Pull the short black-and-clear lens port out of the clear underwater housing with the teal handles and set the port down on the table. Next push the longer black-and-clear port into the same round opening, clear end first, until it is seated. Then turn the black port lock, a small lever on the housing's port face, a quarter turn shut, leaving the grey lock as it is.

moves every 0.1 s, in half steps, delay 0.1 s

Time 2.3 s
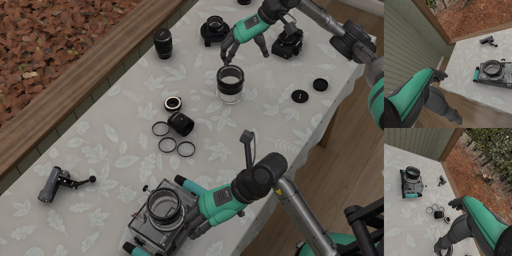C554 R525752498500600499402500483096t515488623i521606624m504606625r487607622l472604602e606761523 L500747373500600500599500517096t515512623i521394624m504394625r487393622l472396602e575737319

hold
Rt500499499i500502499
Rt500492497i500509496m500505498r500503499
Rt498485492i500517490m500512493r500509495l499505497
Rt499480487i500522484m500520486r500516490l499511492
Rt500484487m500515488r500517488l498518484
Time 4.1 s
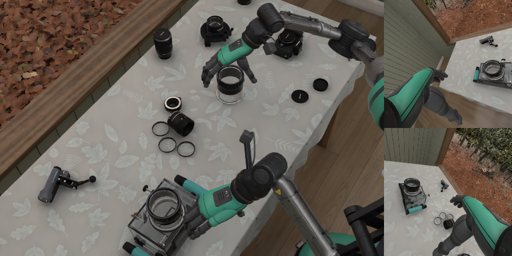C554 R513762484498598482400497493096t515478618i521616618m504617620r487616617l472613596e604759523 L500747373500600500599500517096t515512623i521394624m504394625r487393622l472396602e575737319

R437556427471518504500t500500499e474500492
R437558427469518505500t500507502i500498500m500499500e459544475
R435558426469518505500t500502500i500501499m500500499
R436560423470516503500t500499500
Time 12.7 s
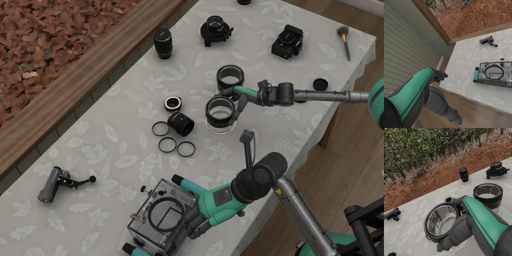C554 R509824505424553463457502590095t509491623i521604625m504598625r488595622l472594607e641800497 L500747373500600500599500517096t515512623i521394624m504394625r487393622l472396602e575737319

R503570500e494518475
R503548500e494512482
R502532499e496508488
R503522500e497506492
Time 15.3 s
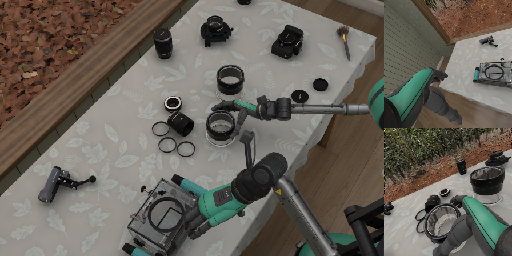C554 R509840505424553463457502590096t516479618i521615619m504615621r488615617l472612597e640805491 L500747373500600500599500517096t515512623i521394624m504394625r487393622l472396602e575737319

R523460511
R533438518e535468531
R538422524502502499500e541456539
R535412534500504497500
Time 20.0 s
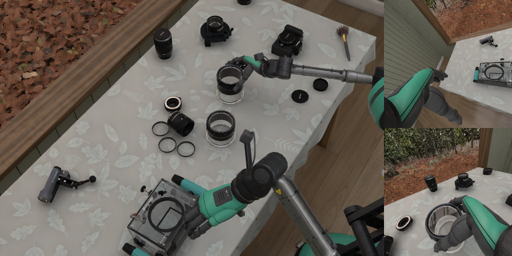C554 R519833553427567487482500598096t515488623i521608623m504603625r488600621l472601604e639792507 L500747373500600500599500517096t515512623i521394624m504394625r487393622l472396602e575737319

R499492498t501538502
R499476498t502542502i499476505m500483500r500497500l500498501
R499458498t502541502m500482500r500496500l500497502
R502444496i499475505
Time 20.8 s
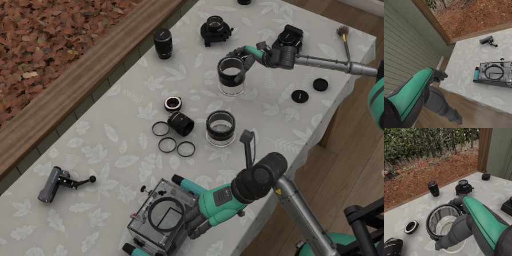C554 R520817551427567487483500598096t514492624i521605624m503602626r487597622l472597606e642788510 L500747373500600500599500517096t515512623i521394624m504394625r487393622l472396602e575737319

R504468495
R502482496
hold
hold
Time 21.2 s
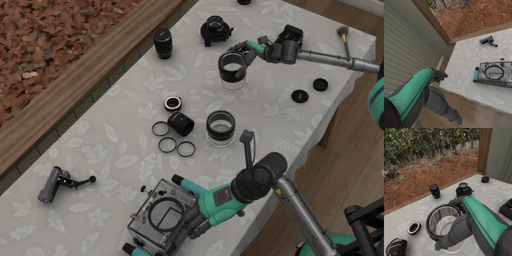C554 R521812550427567487482500598096t514492624i521605624m503602626r487596622l472597606e643786511 L500747373500600500599500517096t515512623i521394624m504394625r487393622l472396602e575737319

Rt504542502m502483499r500497500
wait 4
R502496499
Ri498476505r501496500
hold
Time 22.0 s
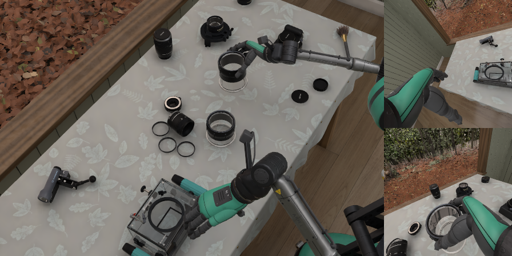C554 R521812550427567487482500598096t515492624i521605624m503601625r487596622l472597606e643786511 L500747373500600500599500517096t515512623i521394624m504394625r487393622l472396602e575737319

R502496499
hold
Ri497475505m502485500r501498500
R503496500e495522484
Re487546465
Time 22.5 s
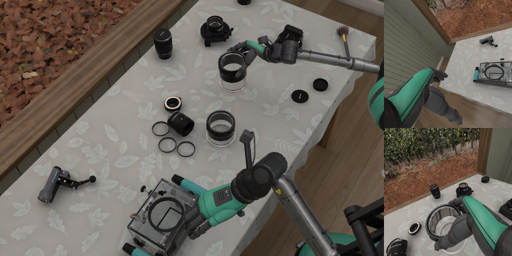C554 R521812550427567487482500598096t515491624i521606624m503601625r487595622l472597606e643786511 L500747373500600500599500517096t515512623i521394624m504394625r487393622l472396602e575737319

R503498500e480556455
Re476554453
Re472552451
R498494491500498500500e472542459
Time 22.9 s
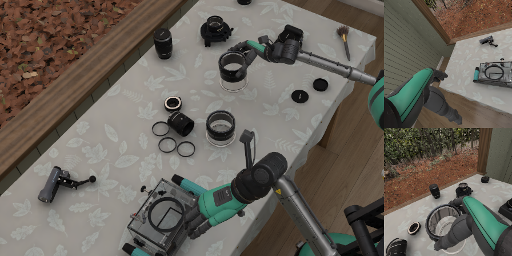C554 R521812550427567487482500598096t515491624i521606624m503601626r487595622l472596606e639796503 L500747373500600500599500517096t515512623i521394624m504394625r487393622l472396602e575737319

R491486474500494500500e482522479
R479476451499488498500
R468466429499480498500
R461460417497476500500
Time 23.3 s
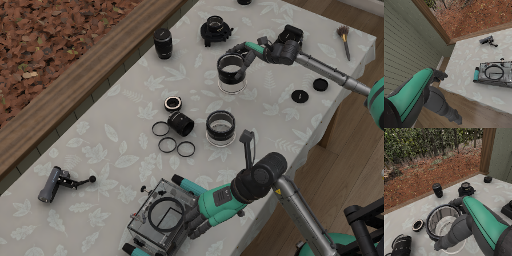C554 R519810545428567483478500598096t515491624i521606624m503601626r487595622l472596606e635802498 L500747373500600500599500517096t515512623i521394624m504394625r487393622l472396602e575737319

R458456409496474498500
R456454406498474497500t502542503e471482524
R454454404498472497500e466480528
R456456406496472498500e459480525
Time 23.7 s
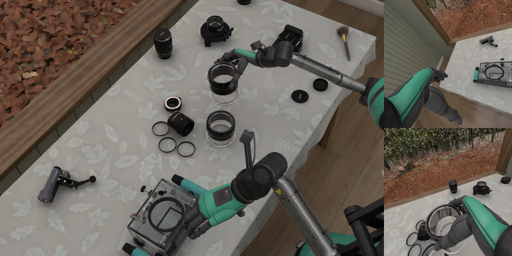C554 R510801526433568470461502592096t515490624i521606624m503601626r487595622l472596606e630799501 L500747373500600500599500517096t515512623i521394624m504394625r487393622l472396602e575737319

R458456406496474498500e455480523
R456454406498474497500
R456454406498472497500
R456454406496472498500
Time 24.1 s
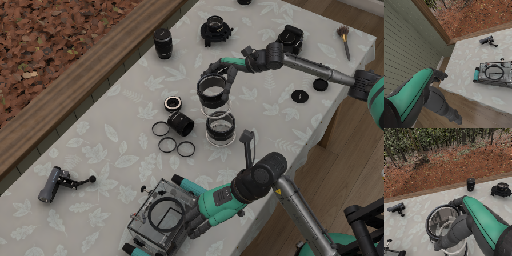C554 R501793506442569456444505583096t515490624i521606624m503601626r487595622l472596606e621795506 L500747373500600500599500517096t515512623i521394624m504394625r487393622l472396602e575737319

R456458406496474498500
R454466404496474498500
R453478403496472498500
R453490403496472498500
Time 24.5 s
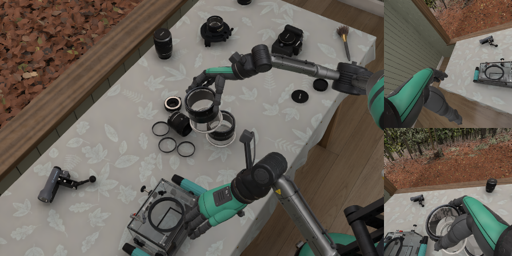C554 R492785485453569445429508570096t515490624i521606624m503601626r487595622l472596606e607789509 L500747373500600500599500517096t515512623i521394624m504394625r487393622l472396602e575737319

R452502401497472500500
R451510400497472500500t501542503i498477505r501497501
R451514400496472498500
R451514400496472498500
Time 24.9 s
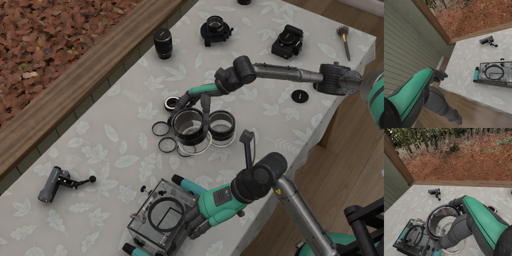C554 R482785464467569435416511554096t515490624i521605624m503601626r487596622l472596606e593786505 L500747373500600500599500517096t515512623i521394624m504394625r487393622l472396602e575737319

R450514398496472498500
R450514398496472498500
R450514395494474499500
R450514395494474499500
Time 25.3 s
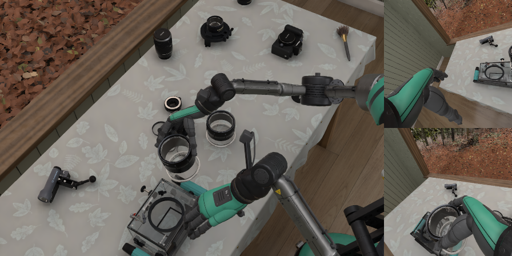C554 R472788443483568429407514535096t514491624i521605624m503601626r487596622l472596606e579786493 L499747373500600500599500517096t515512623i521394624m504394625r487393622l472396602e575737319

R451514397496472498500
R454516404496474498500
R465522422497480500500
R477528445497488500500
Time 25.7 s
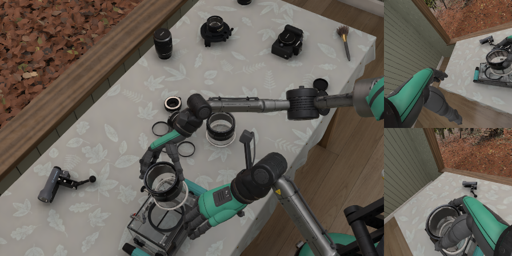C554 R462792422499566425402516515096t514491624i521605624m503601626r487596622l472596606e566782477 L499747373500600500599500517096t515512623i521394624m504394625r487393622l472396602e575737319

R489534475
R498532494500498500500
R501520502
R502506499
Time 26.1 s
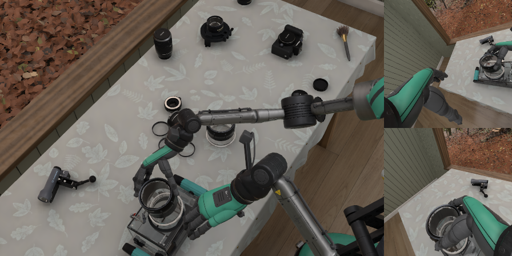C554 R459798415504566425402517509096t514491624i521605624m503601626r487596622l472596606e563781471 L499747372500600500599500517096t515512623i521394624m504394625r487393622l472396602e575737319

R502500499t503541503i497477505m503484500
R502498499
hold
hold
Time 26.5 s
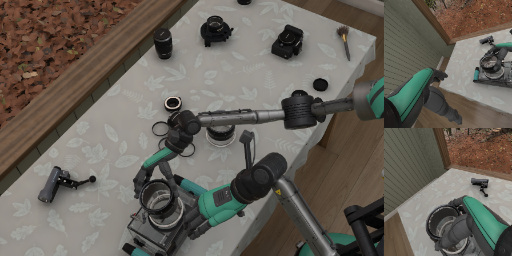C554 R459800415504566425402516509096t514491624i521605624m504601626r487596622l472596606e563781470 L499747373500600500599500517096t515512623i521394624m504394625r487393622l472396602e575737319

R502498499499500498500
R500500497498502497500
R500506497
R500512500499500498500
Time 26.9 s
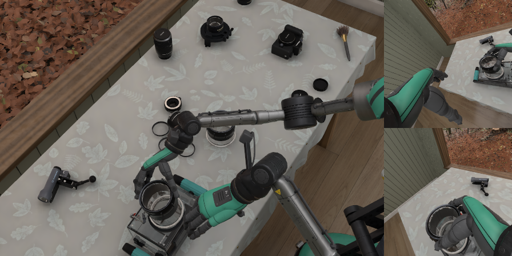C554 R459800414504565424402518510096t514491624i521605624m504601626r487596622l472596606e563781470 L499747373500600500599500517096t515512623i521394624m504394625r487393622l472396602e575737319

R501514502
R500510503
R497504502
R491500502
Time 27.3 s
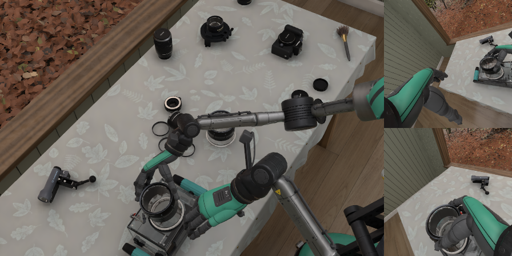C554 R459803414505565424402518509096t514491624i521605625m504601626r487596622l472596606e563782469 L499747373500600500599500517096t515512623i521394624m504394625r487393622l472396602e575737319

R488498501
R491498502
R498498501500500507500
R506500501501500512500
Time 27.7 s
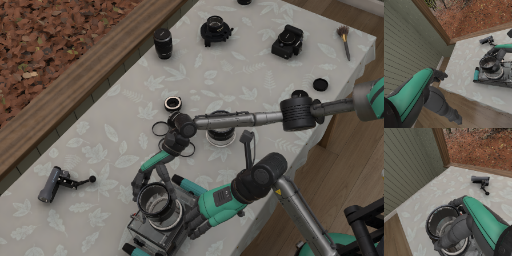C554 R457803415505565424402519509096t515491624i520604625m504601626r487595622l472596606e562780468 L500747373500600500599500517096t515512623i521394624m504394625r487393622l472396602e575737319

R511502502501500514500i497479504
R513502501501500514500
R513502501501500514500
R512504499501500514500t499541503i498480504
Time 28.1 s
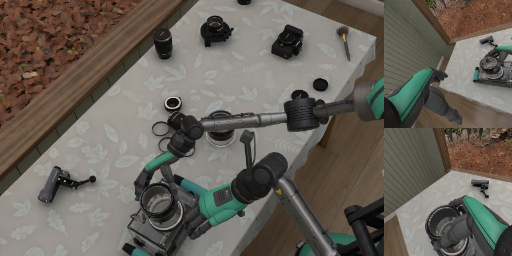C554 R459804415500566425401510509096t517490624i520604625m504600626r487595622l472596606e565784470 L500747373500600500599500517096t515512623i521394624m504394625r487393622l472396602e575737319

R512504499
R510504500
Rt498541503r502498500
hold
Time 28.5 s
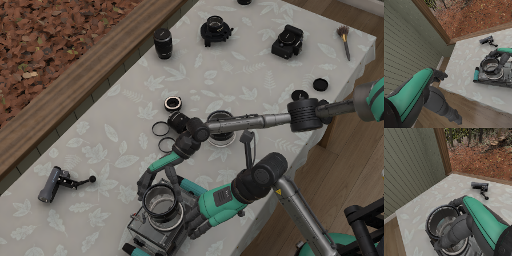C554 R461805414496566425401505509096t515491624i520604625m504601626r487595622l472596606e568788473 L500747373500600500599500517096t515512623i521394624m504394625r487393622l472396602e575737319

hold
R500506500
R500510500
R500516500
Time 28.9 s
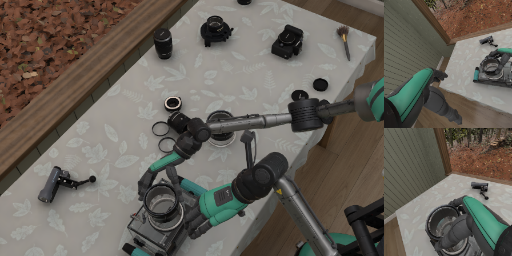C554 R462805415496566425401504509096t514490624i520604625m505600626r488596622l472596606e569788473 L500747373500600500599500517096t515512623i521394624m504394625r487393622l472396602e575737319

R497520500502498499500
hold
hold
R496510498t500542503i498481504m500485500
R496502498
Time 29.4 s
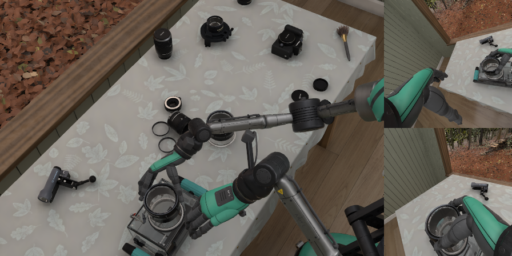C554 R462805415495566425400502509096t515490624i521604625m505600626r488595622l472596606e569788473 L500747373500600500599500517096t515512623i521394624m504394625r487393622l472396602e575737319

R496496498
R495490496
R496490498
R496490498
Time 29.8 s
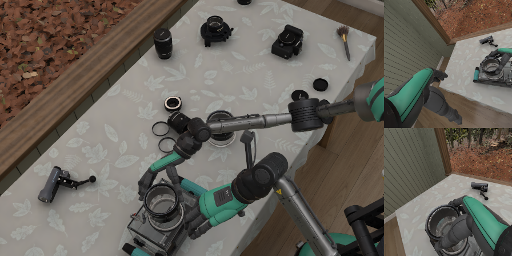C554 R462805415496566425400504509096t513490624i521604625m504600626r488595622l472596606e569788473 L500747373500600500599500517096t515512623i521394624m504394625r487393622l472396602e575737319

R496490498
Rt504541503r501497500
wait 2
R499494498t502521504i499491502m501492500r501498500
R500498500t499500500i500499500m500499500r501500500
Rt500499499i500501500m500501500r500501500l500501500
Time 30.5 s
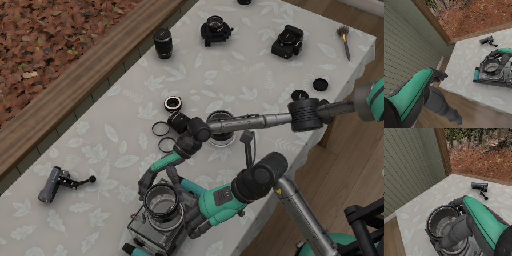C554 R462805415496566425400504509096t513490623i520604625m504601626r487596622l472596606e569788473 L500747373500600500599500517096t515512623i521394624m504394625r487393622l472396602e575737319

R501496504t500499499i500502499m500501500r500502500l500502499
R503490520t500499499i500502499m500502500r500503500l500502499
R505486544i500503499m500503500r500503500l500503498
R506484562t501494497i500507497m500509497r500510499l500508495
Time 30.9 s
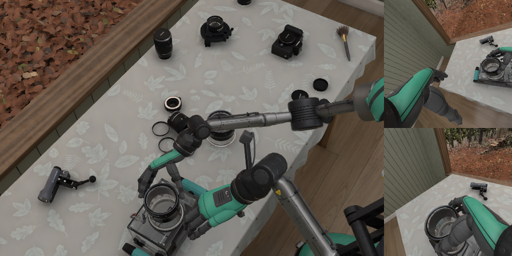C554 R462803417496566425400504509096t513487622i520606624m504603626r487599622l472597606e569788474 L499747372500600500599500517096t515512623i521394624m504394625r487393622l472396602e575737319

R508482571t502496498r500513496l499514492
R506482562500500500500t502497499i501503498m500506497
R504486546t501499500r501506497l499509494
R503492525m500501499
